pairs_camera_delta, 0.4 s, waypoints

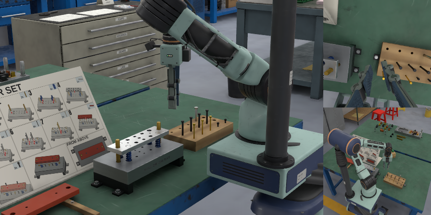R 38 -22 1668, 2 95 31, 25 -30 92, 24. Base. Camera 1484, -1 -95 -32

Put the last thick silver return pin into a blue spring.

position x=+71 y=-21 z=+138 rotation rx=+0.6 ry=+0.0 rz=-0.1 | base forward=+0 left=+0 turn_left=+0.0
